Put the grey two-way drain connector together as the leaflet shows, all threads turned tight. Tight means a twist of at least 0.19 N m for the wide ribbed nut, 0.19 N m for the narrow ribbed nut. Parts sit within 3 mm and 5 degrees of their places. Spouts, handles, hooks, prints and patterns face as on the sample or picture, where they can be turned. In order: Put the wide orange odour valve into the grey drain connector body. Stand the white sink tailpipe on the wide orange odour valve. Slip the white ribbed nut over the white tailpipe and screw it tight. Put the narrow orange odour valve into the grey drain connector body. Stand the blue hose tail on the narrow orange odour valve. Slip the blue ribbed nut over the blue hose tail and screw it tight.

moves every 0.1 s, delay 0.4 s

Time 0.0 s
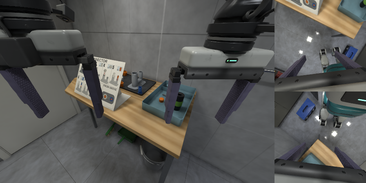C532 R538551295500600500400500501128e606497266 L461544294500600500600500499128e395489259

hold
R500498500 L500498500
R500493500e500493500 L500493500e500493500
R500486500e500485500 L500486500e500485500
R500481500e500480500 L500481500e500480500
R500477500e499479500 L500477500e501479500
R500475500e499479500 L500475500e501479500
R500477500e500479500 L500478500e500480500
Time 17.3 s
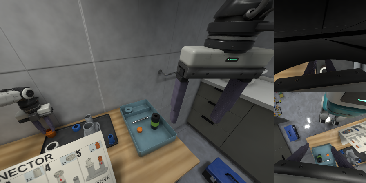C532 R538550295500600500400500501079e606497266 L369629345500600500587500550030e382540274

R492506502495507505500 L501495500
R487511504493511507500 L505490499500499500500
R481514506493513509500 L509486499
R475519508492513510500 L514483499500499500500
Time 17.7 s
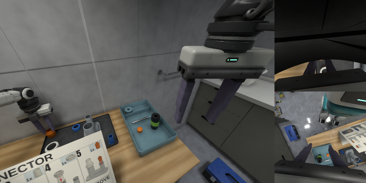C532 R537551295498600499400498503074e606497266 L369629345500600500587500550030e382540274

R471523511492513510500e495511514 L519481499500499499500
R469524512492514510500e494511514 L522480498499499499500
R468523512492514510500e495514514 L524480497
R469524512492513510500e495516514 L526480497500499500500
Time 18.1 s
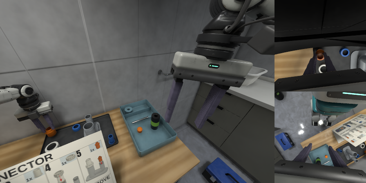C532 R529557298484598489403487522074e606502271 L373623345499600501586500551030e380536272

R469524513492513510500 L526480497500498500500
R469524513493514510500 L527481497
R468524514493514511500 L527482498
R469523514492514511500 L528482498500499500500
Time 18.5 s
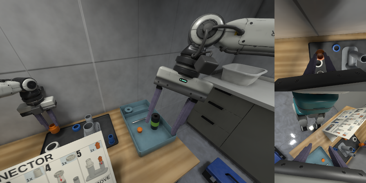C532 R515568303467593482413477543074e602508278 L383615344500600500585500552030e379531270

R469523514492513510500 L528483497
R469523514493513510500e492519511 L528484497e505488503
R469523514492514510500 L528484498499499499500
R469522514492514510500 L529484498
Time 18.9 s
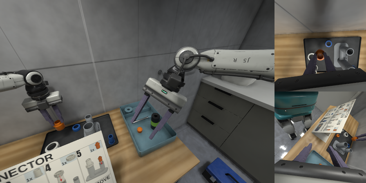C532 R501579309449584480428472564074e600517284 L395606342500600500584500554030e380527270

R469523515493514510500 L530485498500499499500
R469522515493514510500 L529486497500499500500
R470522515492514510500 L530487497500499500500
R470522515492514510500 L530488497500499500500e510490506
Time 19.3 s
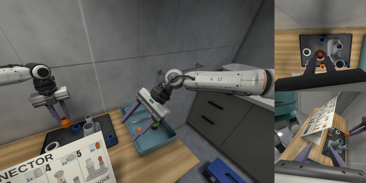C532 R487589316433572482447472580074e595527289 L408599341500600500584500555030e382522271

R470522516493514510500 L530490497500499500500e511490507
R470522516493514510500 L529494497e511492508
R470522516492513510500 L527498498500499499500
R471522516492513511500 L521504498
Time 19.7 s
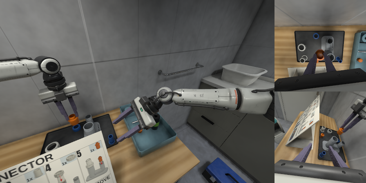C532 R474599322420560489470476592074e590540293 L421593340500600500583500556030e386518274

R472522516492514510500 L515508499500499499500
R475518514492514510500 L508508499500499500500
R480513512493514510500 L502506500
R487509509494512508500 L500503500
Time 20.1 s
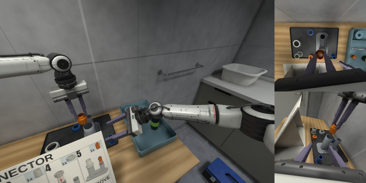C532 R460610330411546500492486599074e583557294 L433593339500600500582500558030e390517277

R493505506495509506500
R497502503498505504500
R499500501
R500500500500500500500
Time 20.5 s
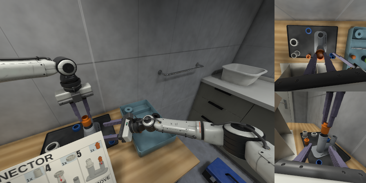C532 R452616335407534513513498599074e577571291 L435595338500600500581500558030e391517278

hold
R499500500 L500501500
R495501500 L500505501
R491502501 L499509501
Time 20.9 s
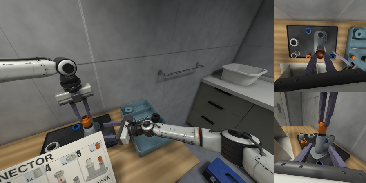C532 R451617336406531517518500598074e577574290 L435595338500600500581500558030e391517278

R484505503 L499510500
R479507504 L500511500
R477508504 L500516500
R477508504 L500519500
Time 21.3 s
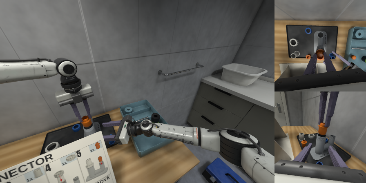C532 R449617336406531517518500598074e575575290 L435597339500600500581500558030e391518279

R477508504 L500517500
R478507503 L500513500e501502501
R482506502 L500507500
R488504502 L500501500
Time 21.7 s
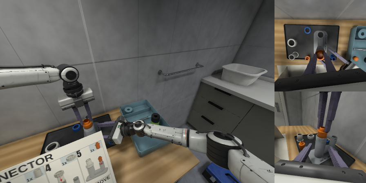C532 R439621338406531516517500599074e564578290 L435604339500600500581500558030e391521279

R495502502
hold
R500500500
hold
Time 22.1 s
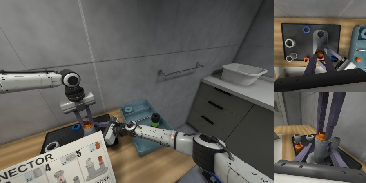C532 R431623339406531516517500598074e554580289 L435607339500600500581500558030e391522280

R500500500500500500460 L500500500500500500526
R500500500500500500460
R500500500500500500460
R500500500500500500468
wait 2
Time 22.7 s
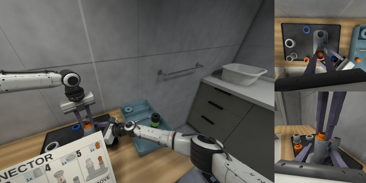C532 R431623339406531517518500598072e554580289 L435607339500600500581500558030e391522280

L500499500500499500500
L500495500500498500500
L499489499500496500500
L493481493500494500500
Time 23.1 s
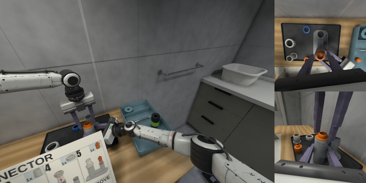C532 R431623339406531517518500598051e554580289 L435607339500600500581500558056e391522280

L486478487500493500500
L477487479500493500500
L469501471499493500500
L467513469499492500500e472508468
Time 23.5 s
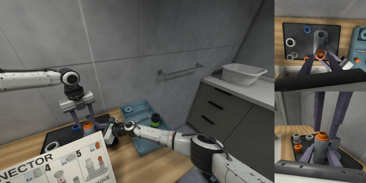C532 R431623339406531517517500598051e554580288 L434604338500600500578500562056e390520278

L468519470500492500500e473516468
L470522471500493500500e475522468
L470525472499493500500
L471527473499492500500
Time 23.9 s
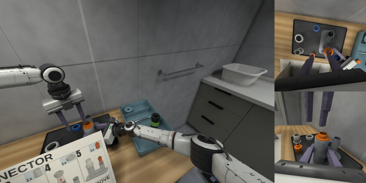C532 R431623339406531517518500598051e554580289 L423600328500600500571500570056e378521266

L472527474500492500500e484522467
L475525476500493500500e488521471
L479522480499493500500
L485516487500494501500
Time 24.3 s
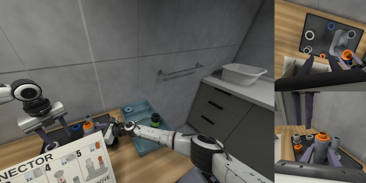C532 R431623339406531517518500598051e554580289 L409611315500600500562500578056e368530251

L491510492500495501500
L496504496
hold
hold
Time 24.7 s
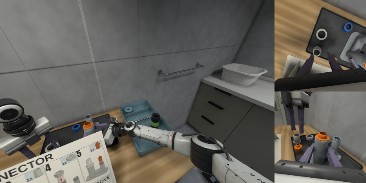C532 R431623339406531517518500598051e554580289 L399621306501600500553500585056e364538240

L501504501
L501510501
L500518500
L499522500
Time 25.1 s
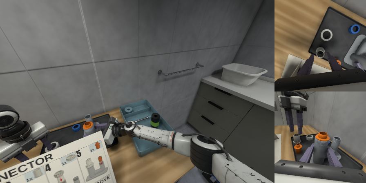C532 R431623339406531517517500598051e554580289 L397623304500600500550500586056e364538239

L500519500
L500513500
L500506500
hold
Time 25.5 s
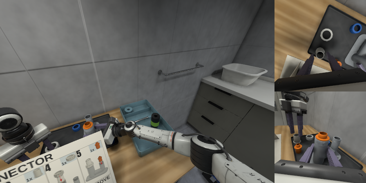C532 R431623339406531517518500598051e554580289 L397629304500600500550500586056e364539241

hold
L500500500500500500478
hold
hold
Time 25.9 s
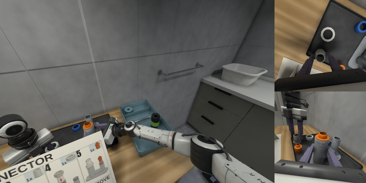C532 R431623339406531517517500598051e554580289 L397634304500600500550500586056e365539242

hold
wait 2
L500499501
L501494501
L503486503
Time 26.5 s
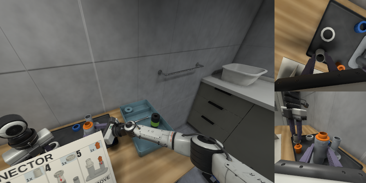C532 R431623339406531517517500598051e554580289 L397634304500600500550500586039e365539242

L508476507
L514467512
L520463518
L523462522
L526463525
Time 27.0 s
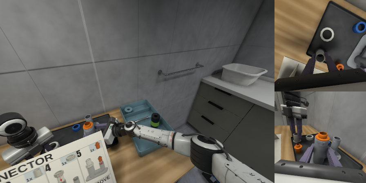C532 R431623339406531517517500598051e554580289 L398629305500600500550500586039e365538243

L528465527
L530467527
L530469528
L531471529
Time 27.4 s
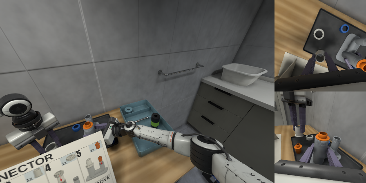C532 R431623339406531517518500598051e554580288 L407613314500600500550500586039e369532253

L532475530
L532485530
L528495526
L518504517e517497516
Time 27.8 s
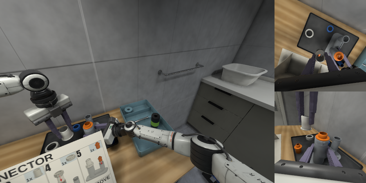C532 R431623339406531517518500598051e554580288 L421598326500600500550500586039e378525267

L507509507
L501507502
L500503500
hold
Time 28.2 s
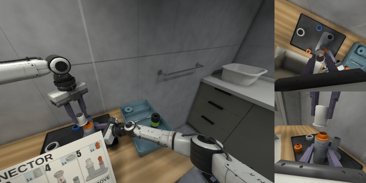C532 R430623339406531517517500598051e553580288 L434593338500600499550501586039e389522278

hold
L500504500
L500508499
L500510499
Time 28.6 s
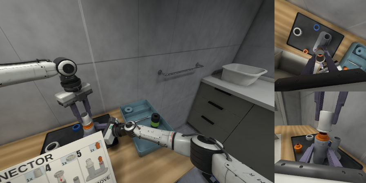C532 R431623339406531517517500598051e554580288 L435596339500600500550500586039e390523279

L500510500
L500510500
L500509500
L500506500
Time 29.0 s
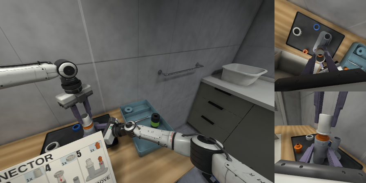C532 R431623339406531517518500598051e554580288 L435598338500600500550500586039e389524279

hold
hold
L500501500500500500533
hold
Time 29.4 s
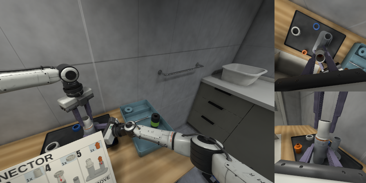C532 R431623339406531517517500598051e554580288 L435602339500600500550500586039e389526279

hold
hold
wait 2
L499496500500498500500
L499490500500496500500
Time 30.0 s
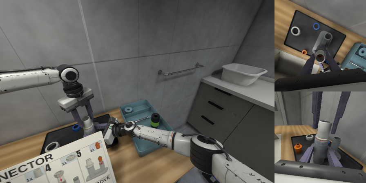C532 R431623339406531517517500598051e554580288 L435602338500600500550500586070e389526279

L495481499500494500500
L487472497500492500500
L475477493500491500500e487491484
L462493489500491500500e480498478
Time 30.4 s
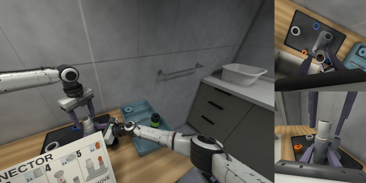C532 R431623339406531517518500598051e554580288 L435601338500600500549500587072e389525279

L456510487500491500500e476508475
L456521487500490500500e478513477
L458528488499490500500e481514478
L460531489499491500500
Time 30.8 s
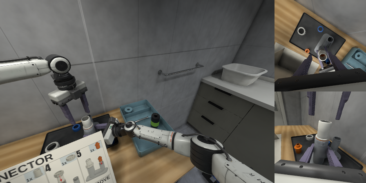C532 R431623339406531517517500598051e553580288 L426592336500600500537500593072e383522272

L461533489500491500500
L462534489500491500500
L465533490500491500500
L468531491500491501500
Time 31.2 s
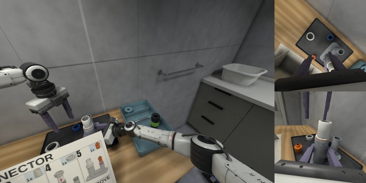C532 R431623339406531517518500598051e554580288 L407602331500600500523500597072e374529262

L475526493500491501500
L484517496500493500500
L492509498501496500500
L497503499501498501500
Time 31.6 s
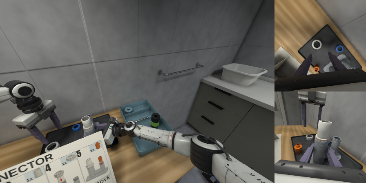C532 R431623339406531517518500598051e554580288 L391617326501600499509501600072e370535255

hold
hold
hold
L500504500
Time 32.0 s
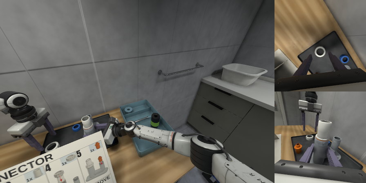C532 R431623339406531517517500598051e554580288 L384623325501600500500500600072e369537253

L500509501
L500516500e503500507
L500522500
L500525500
